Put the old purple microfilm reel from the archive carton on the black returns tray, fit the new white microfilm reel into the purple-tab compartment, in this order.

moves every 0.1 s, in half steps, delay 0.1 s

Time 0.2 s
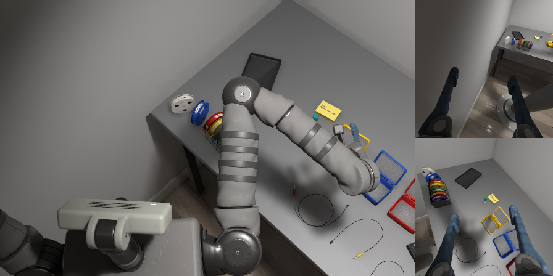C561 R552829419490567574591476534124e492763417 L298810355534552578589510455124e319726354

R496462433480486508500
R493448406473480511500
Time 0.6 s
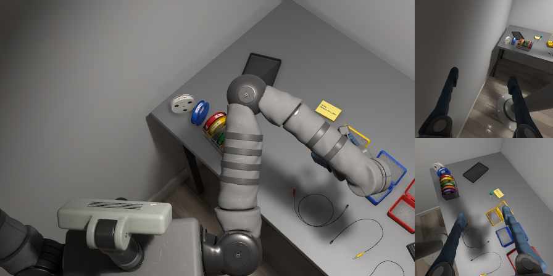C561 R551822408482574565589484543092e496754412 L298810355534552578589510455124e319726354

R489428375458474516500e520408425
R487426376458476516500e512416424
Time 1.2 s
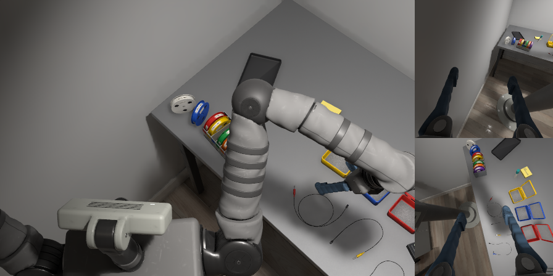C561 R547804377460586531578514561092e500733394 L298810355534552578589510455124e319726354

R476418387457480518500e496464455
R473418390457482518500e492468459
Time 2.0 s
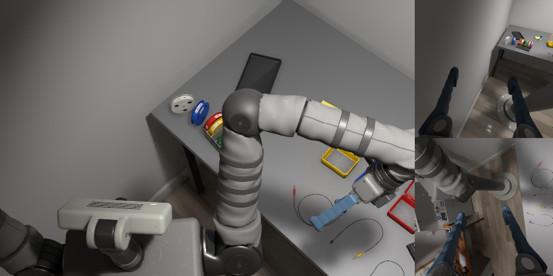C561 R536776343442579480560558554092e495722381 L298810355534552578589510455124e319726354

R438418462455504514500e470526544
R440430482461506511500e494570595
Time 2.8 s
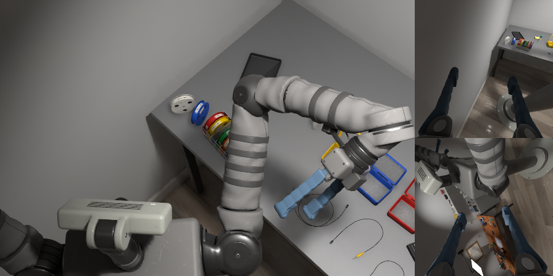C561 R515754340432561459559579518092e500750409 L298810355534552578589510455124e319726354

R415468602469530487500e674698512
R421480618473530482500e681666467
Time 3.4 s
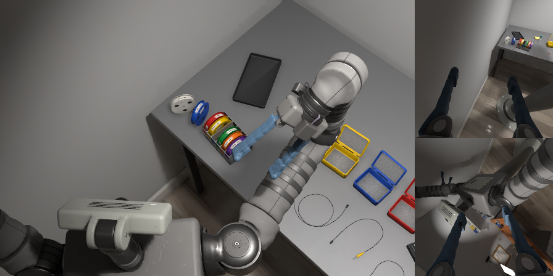C561 R496749367433564462572568488092e540789406 L298810355534552578589510455124e319726354

R485586614511506476500e612488371
R497604603519498480500e586484386
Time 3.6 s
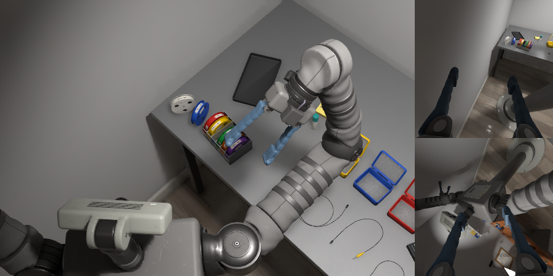C561 R493754377438570464577562486092e553790395 L298810355534552578589510455124e319726354

R503618589528494483500e565490403
R506626578535490485500e552498415
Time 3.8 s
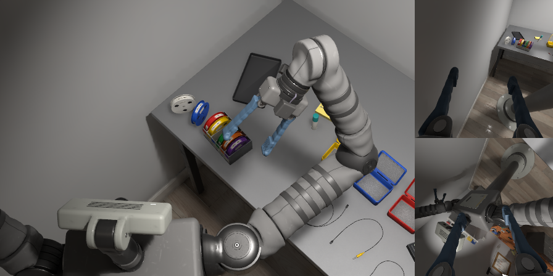C561 R493763386443575467581558490092e560788385 L298810355534552578589510455124e319726354

R505628571539488486500e540512431
R504630567542486489500
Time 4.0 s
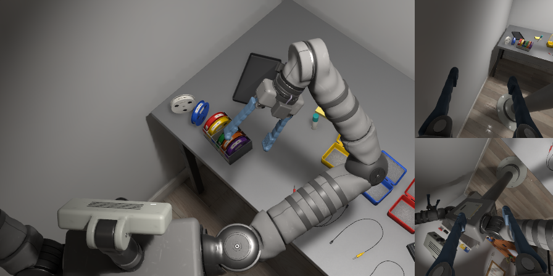C561 R493774392447581473584554498092e565788378 L298810355534552578589510455124e319726354

R500630565544486489500
R497630565546486491500
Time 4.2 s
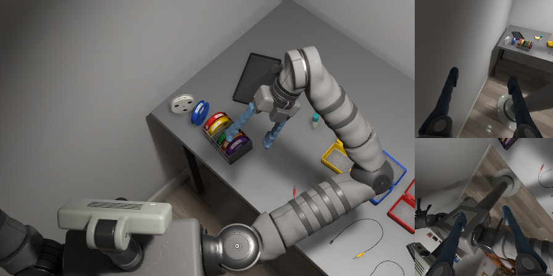C561 R494785398451585481585551508092e568790373 L298810355534552578589510455124e319726354

R493628563547486492500
R491626565547486495500
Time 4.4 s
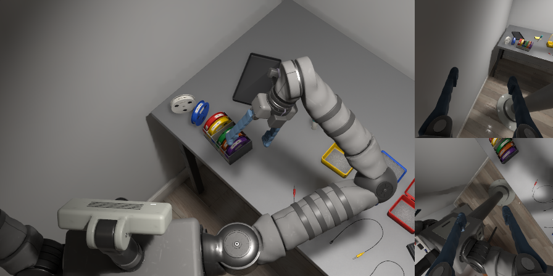C561 R493796403454588490586547518092e570793370 L298810355534552578589510455124e319726354

R489624565547488495500
R487624566548488497500
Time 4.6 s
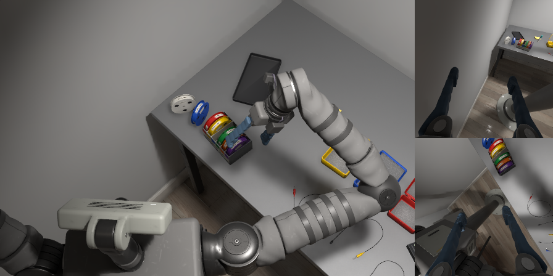C561 R493806409455590500586543528092e572796365 L298810355534552578589510455124e319726354

R486624567550490495500
R484622569550490498500
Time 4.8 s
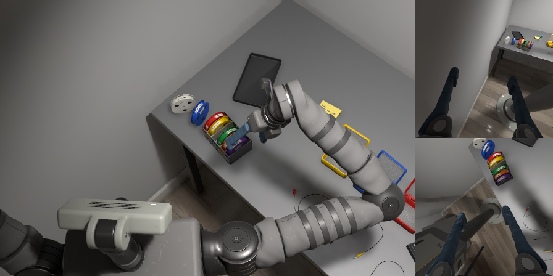C561 R492817415457590510585537536092e574798360 L298810355534552578589510455124e319726354

R481620568550490498500
R480620570550492498500
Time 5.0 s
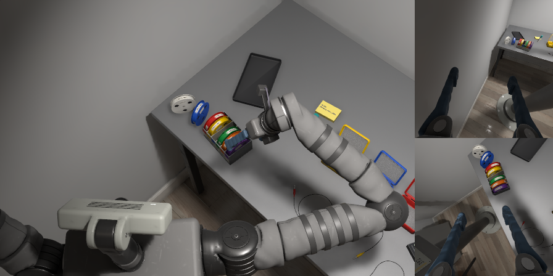C561 R490827421457588521585531543092e575799354 L298810355534552578589510455124e319726354

R477618570551492500500
R477618570550492501500
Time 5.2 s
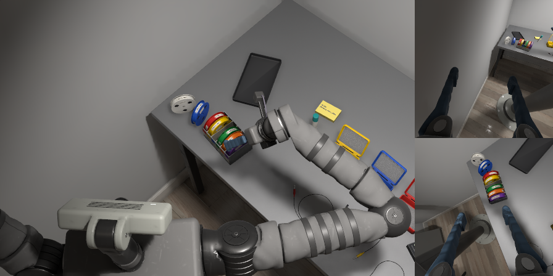C561 R489837427458585532584523549092e576799350 L298810355534552578589510455124e319726354

R475614571550492501500
R474612570548492502500
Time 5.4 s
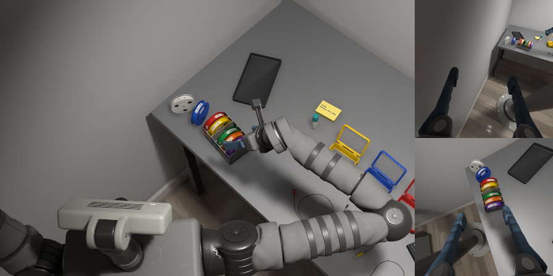C561 R487847433457579543582516554092e576800348 L298810355534552578589510455124e319726354

R476598560542494502500
R479582549537496502500
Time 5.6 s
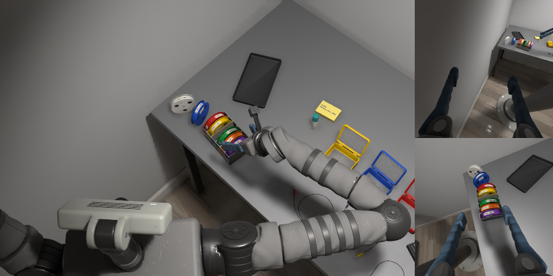C561 R485856439455573552581508558092e576802349 L298810355534552578589510455124e319726354

R486556532525498501500
R489534518514498501500
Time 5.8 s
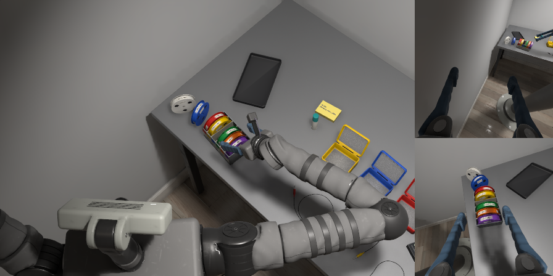C561 R484863443455567559580503559092e576805351 L298810355534552578589510455124e319726354

hold
R498506504503500500500
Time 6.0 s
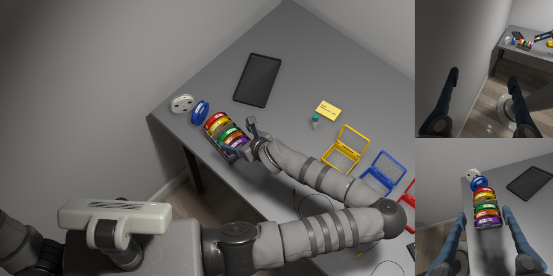C561 R483866444454565561580501560092e575807352 L298810355534552578589510455124e319726354

hold
hold
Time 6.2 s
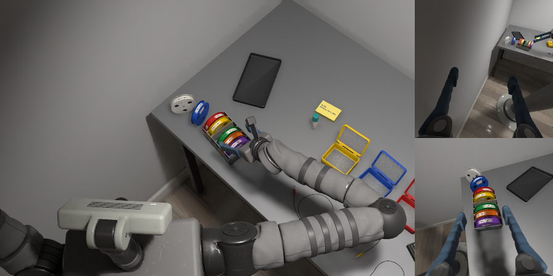C561 R483866445454564561580500560092e575808352 L298810355534552578589510455124e319726354

hold
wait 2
R504522499
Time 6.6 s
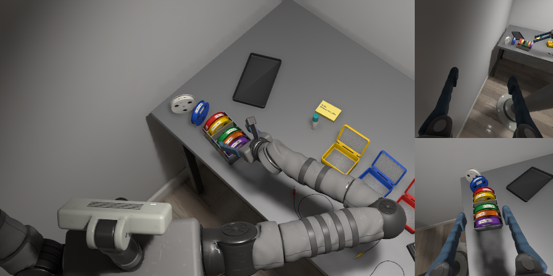C561 R483866445454564561580500560092e575808352 L298810355534552578589510455124e319726354

R507544499
R507560499500498500500
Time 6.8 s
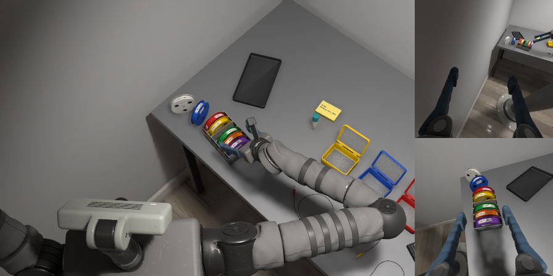C561 R483868445454564561580500560092e575808352 L298810355534552578589510455124e319726354

R504558499
R503550500
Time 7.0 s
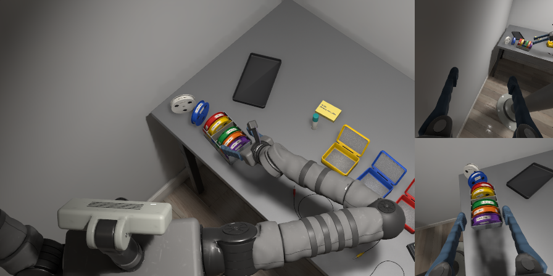C561 R483873445454564561580500560092e575809352 L298810355534552578589510455124e319726354

R501540499
R501528499
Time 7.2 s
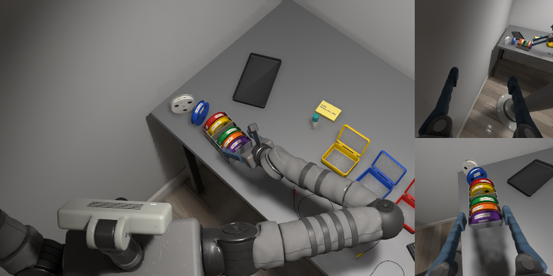C561 R484877445453564561579500561092e575811353 L298810355534552578589510455124e319726354

hold
hold
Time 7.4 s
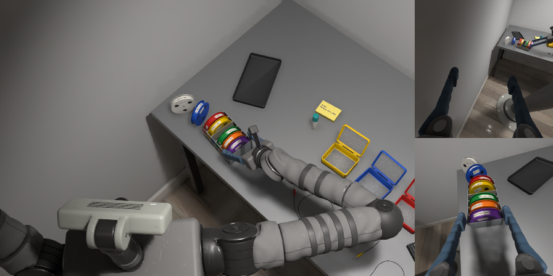C561 R484879444453564561579500561092e575812353 L298810355534552578589510455124e319726354

R500502500
hold
hold
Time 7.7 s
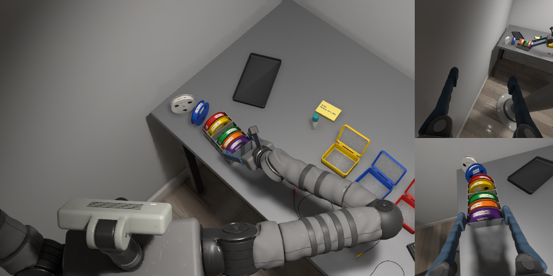C561 R484880444453564561580500561092e575812353 L298810355534552578589510455124e319726354

R500500500500500500482
hold
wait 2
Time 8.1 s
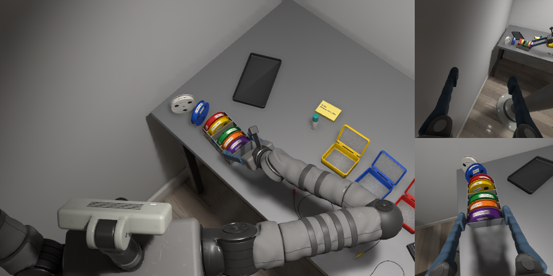C561 R484880444453564561580500561092e575812353 L298810355534552578589510455124e319726354

hold
hold
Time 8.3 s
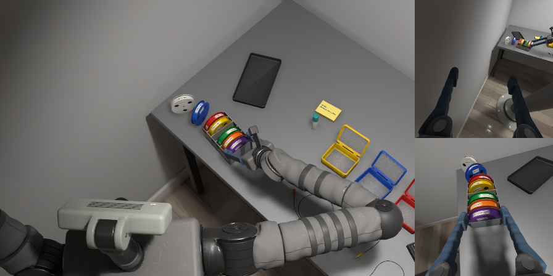C561 R484880444454564561580500561081e575812353 L298810355534552578589510455124e319726354

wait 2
R500480500
R500458500
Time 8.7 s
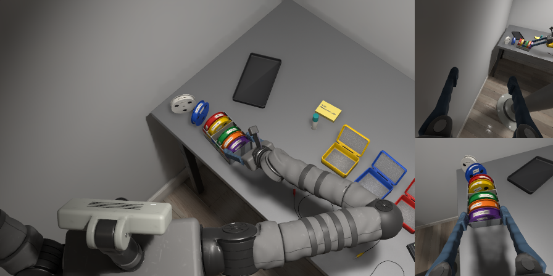C561 R484880444454564561580500561081e575812353 L298810355534552578589510455124e319726354

R500432500
R500414500
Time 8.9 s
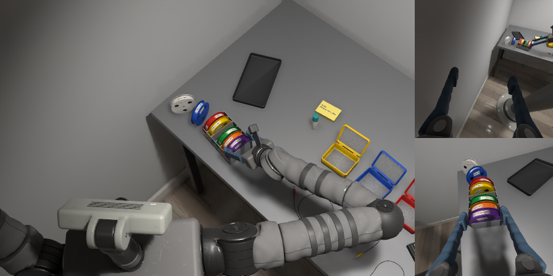C561 R484876444454564561580500561081e575811353 L298810355534552578589510455124e319726354

R500396500
R501388504500500500500
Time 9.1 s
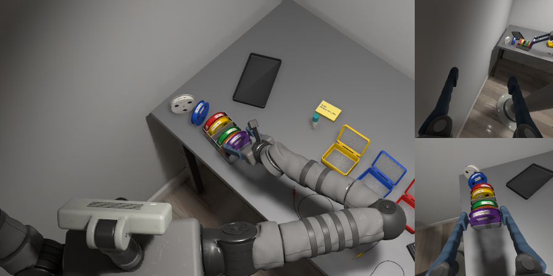C561 R484868445454564561580500560081e575809351 L298810355534552578589510455124e319726354

R506392527500504500500
R512408557500508500500
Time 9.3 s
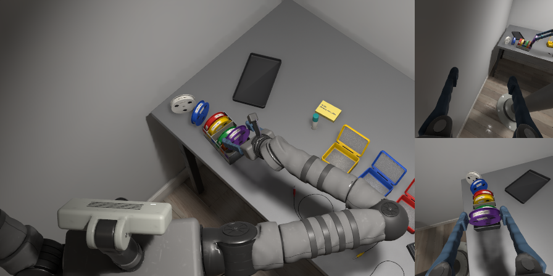C561 R484859445454565561580500560081e576806350 L298810355534552578589510455124e319726354

R520436590500514500500
R529464615501518501500e478532568
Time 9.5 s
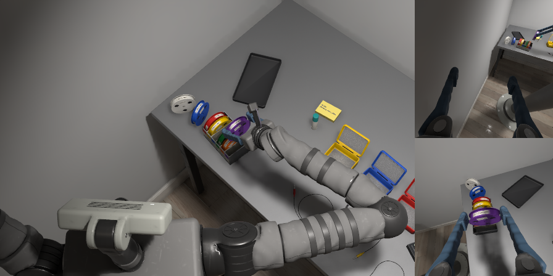C561 R485851450456565562581500558081e576805352 L298810355534552578589510455124e319726354

R534484629501520501500e474536578
R535496636503522500500e466536582
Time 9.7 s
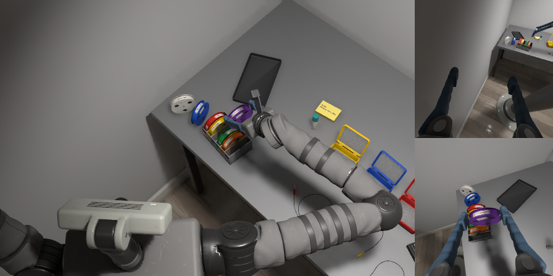C561 R488849460458565564584501554081e574808357 L298810355534552578589510455124e319726354

R535504636501524499500
R535506636501524499500
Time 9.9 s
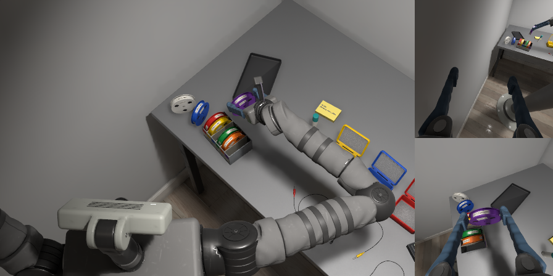C561 R491848471462565566587501549081e572811364 L298810355534552578589510455124e319726355

R535506636501524499500
R535508636501524499500
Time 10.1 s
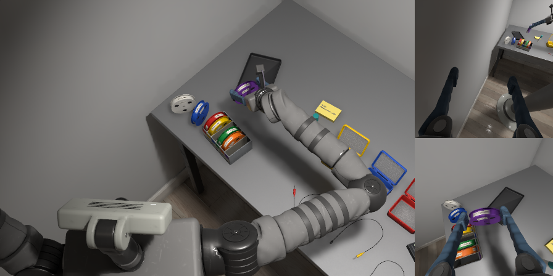C561 R494849483467565569590501543081e568814371 L298810355534552578589510455124e319726355

R535514636501524499500
R535522633501522499500
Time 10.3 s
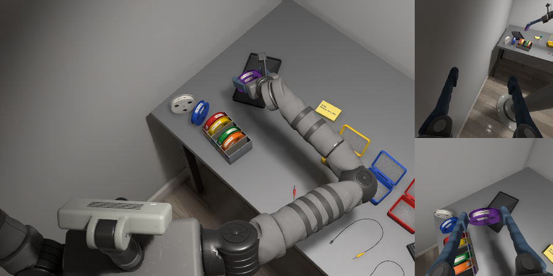C561 R496849494471565570593501537081e564817378 L298810355534552578589510455124e319726355

R533540622501520499500
R530560608501518499500
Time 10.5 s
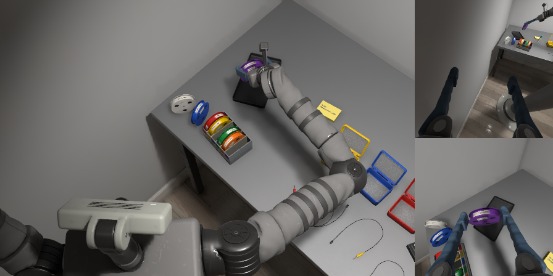C561 R499851505475565572595501532081e559819385 L298810355534552578589510455124e319726355

R523582582503514497500
R517596555503512497500
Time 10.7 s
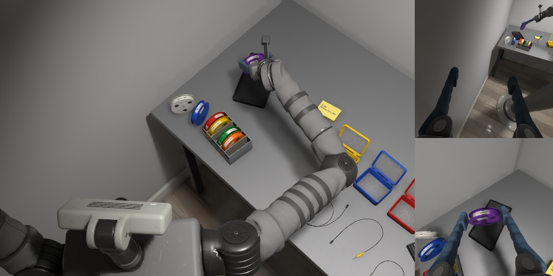C561 R502856514479565573596501527081e554821391 L298810355534552578589510455124e319726355

R510588529
R505570512
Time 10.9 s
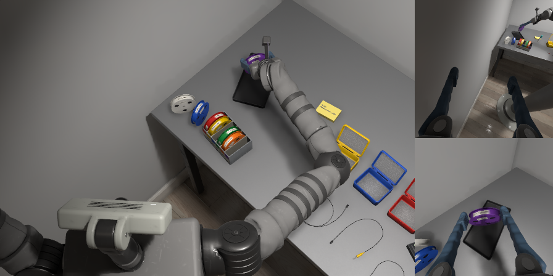C561 R503864519481565574597500524081e550825394 L298810355534552578589510455124e319726355

R503542503
hold
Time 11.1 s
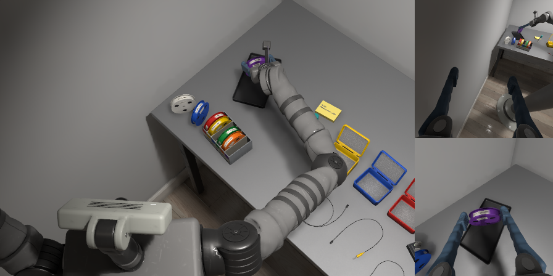C561 R503870519482564574597500523081e548828394 L298810355534552578589510455124e319726354

R500508500
hold
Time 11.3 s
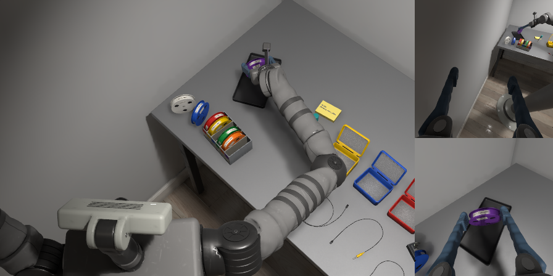C561 R503871519482564575597499523081e548829394 L298810355534552578589510455124e319726354

hold
hold
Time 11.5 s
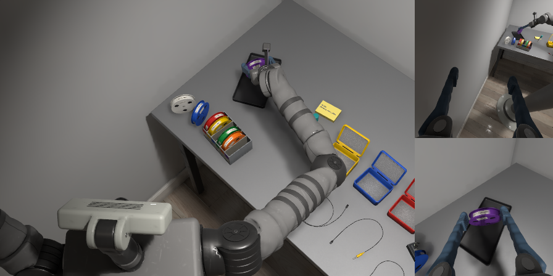C561 R503872519483564574597499523081e548829394 L298810355534552578589510455124e319726354

R500514500e500500500
R500528500e499506499
R500538500
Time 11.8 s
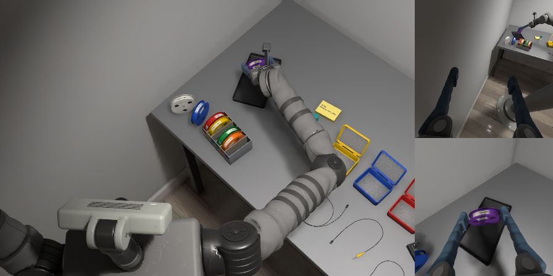C561 R503872519483564574597499523081e548829394 L298810355534552578589510455124e319726354

R501538499499500501500
R500530500
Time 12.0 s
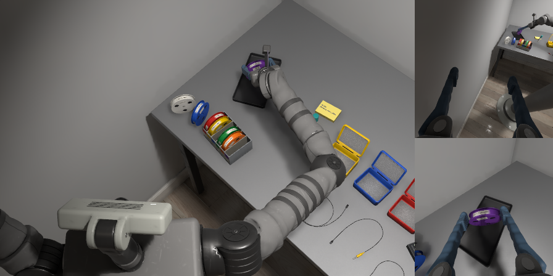C561 R503875520482564574597500523081e548830394 L298810355534552578589510455124e319726354

R500524500
hold
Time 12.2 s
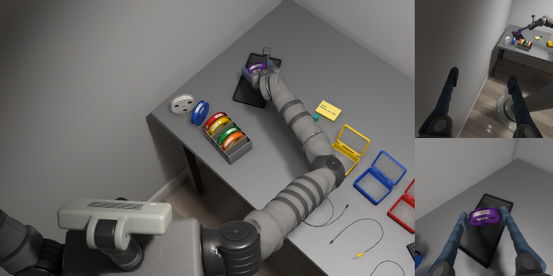C561 R503878520482565574597500523081e547831394 L298810355534552578589510455124e319726354

hold
hold
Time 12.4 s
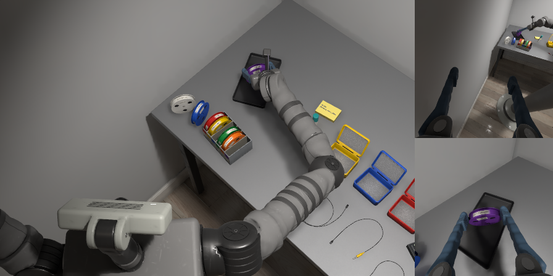C561 R503880520482565574597500523081e547832394 L298810355534552578589510455124e319726354

R500502500500500500519
hold
hold
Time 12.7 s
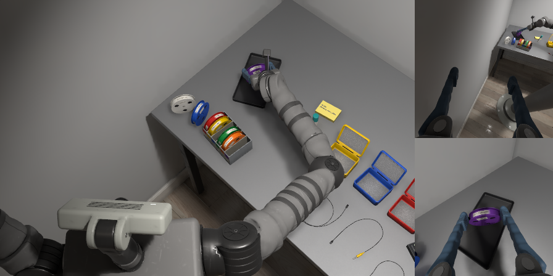C561 R503880520482565574597500523081e547832394 L298810355534552578589510455124e319726354

hold
R500500500
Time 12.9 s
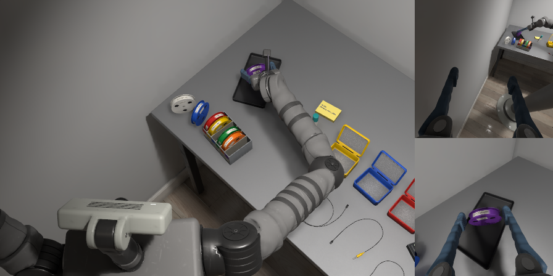C561 R503880520482565574597500523100e547832394 L298810355534552578589510455124e319726354

hold
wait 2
R500474500
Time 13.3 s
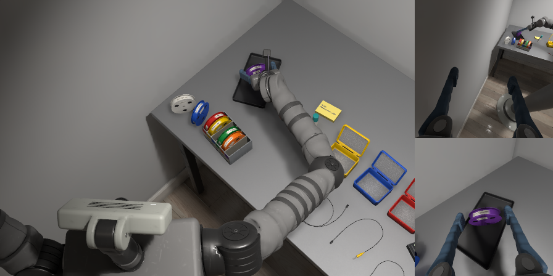C561 R503880519482565574597500523100e547832394 L298810355534552578589510455124e319726354

R499448499
R494418497
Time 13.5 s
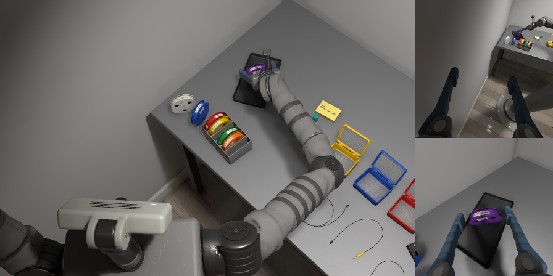C561 R503878520482565574597500523100e547832394 L298810355534552578589510455124e319726354

R482408492500500497500
R449420479499500496500
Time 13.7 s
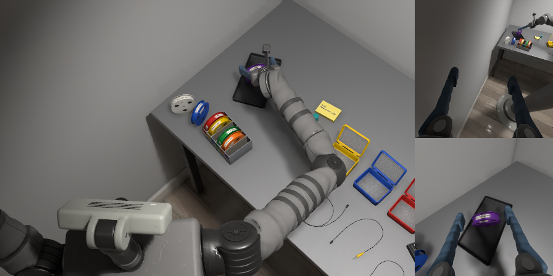C561 R503871519482564574597500523100e548829394 L298810355534552578589510455124e319726354

R414444465499500493500
R389474455499500490500
